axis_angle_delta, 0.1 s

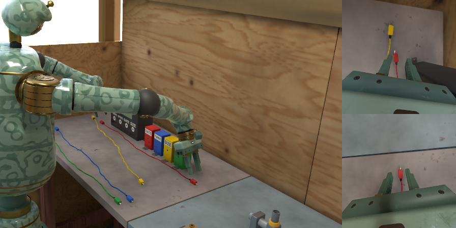R 599 -311 61, 7 -42 -91, -99 -17 0, 35. L 573 435 62, 35 33 -88, 92 -29 25, 37. Base. Camera -307 -1327 752, 57 75 -33, 81 -59 6

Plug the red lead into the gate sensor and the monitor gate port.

right position: -0.1 0.0 -2.3; rotation: -0.01 0.07 1.00 0.5; gripper: 3.1
left position: 0.3 0.2 -2.2; rotation: 0.23 0.47 -0.85 3.5; gripper: 3.4
base: 0.0 0.0 0.0
